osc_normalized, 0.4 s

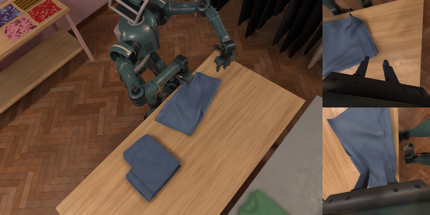R 413 -148 972, 8 -1 -100, -98 20 -8, 40. L 558 82 933, -11 0 -99, 62 78 -7, 40. Base. Camera 790 -848 2135, -33 37 -87, 87 47 -12

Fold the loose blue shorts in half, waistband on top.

[-0.070, 0.148, -0.066, -0.048, -0.033, 0.462, 0.27, 0.032, -0.024, -0.064, 0.035, 0.039, 0.237, 0.27, 0.000, 0.000, 0.000]
